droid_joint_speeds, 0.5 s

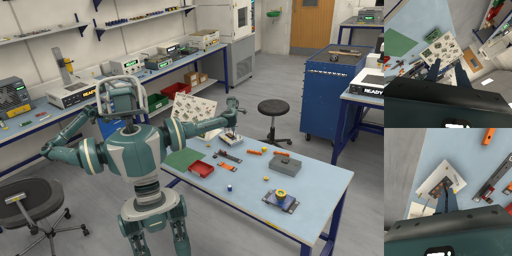R joints 44 84 -48 60 88 -84 -95, 351 -684 902, 0 0 -100, -94 35 0, 3. L joints 78 46 -58 115 80 -59 -37, 501 54 1140, 49 -68 -55, 76 3 65, 36. Torso joints 388. Base. Camera -1157 7 1883, 84 -22 -50, -32 -94 -12

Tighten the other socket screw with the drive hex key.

[-0.05, -0.01, 0.06, 0.00, -0.01, -0.01, 2.00, 1.00, 0.00, 0.00, 0.00, 0.00, 0.00, 0.00, 0.00, 0.68, 0.000, 0.000, 0.000, 0.000]
